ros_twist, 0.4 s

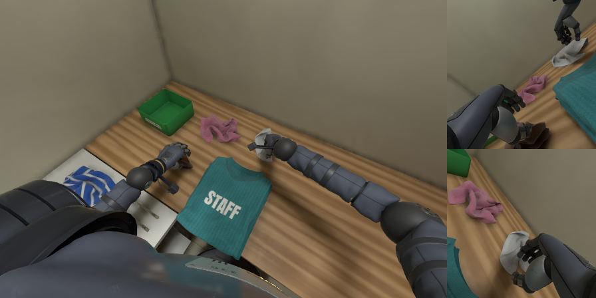R 597 -4 114, 8 2 -100, 96 25 8, 30, tips 15 24 124, 21 69 125, 4 69 125, -12 70 122, -28 72 109. L 425 311 133, 42 0 -91, -90 16 -41, 35, tips 15 -22 124, 21 -72 126, 4 -72 125, -12 -72 122, -27 -75 109. Base. Head 20 54. Camera 118 25 750, 55 20 -81, 34 -94 0

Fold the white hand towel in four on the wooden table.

right_twist: {linear: {x: 0.073, y: -0.049, z: -0.072}, angular: {x: -0.05, y: 0.14, z: 0.00}}
right_gripper: {position: 0.030}
right_thumb: {thumb_x: 0.000, thumb_y: 0.000, thumb_z: 0.000}
right_index: {index_x: 0.000, index_y: 0.000, index_z: 0.000}
right_middle: {middle_x: 0.000, middle_y: 0.000, middle_z: 0.000}
right_ring: {ring_x: 0.000, ring_y: 0.000, ring_z: 0.000}
right_little: {little_x: 0.000, little_y: 0.000, little_z: 0.000}
left_twist: {linear: {x: 0.000, y: 0.000, z: 0.000}, angular: {x: 0.00, y: 0.00, z: 0.00}}
left_gripper: {position: 0.035}
left_thumb: {thumb_x: 0.000, thumb_y: 0.000, thumb_z: 0.000}
left_index: {index_x: 0.000, index_y: 0.000, index_z: 0.000}
left_middle: {middle_x: 0.000, middle_y: 0.000, middle_z: 0.000}
left_ring: {ring_x: 0.000, ring_y: 0.000, ring_z: 0.000}
left_little: {little_x: 0.000, little_y: 0.000, little_z: 0.000}
cmd_vel: {linear: {x: 0.000, y: 0.000}, angular: {z: 0.000}}
head: {pan: 0.00, tilt: 0.00}
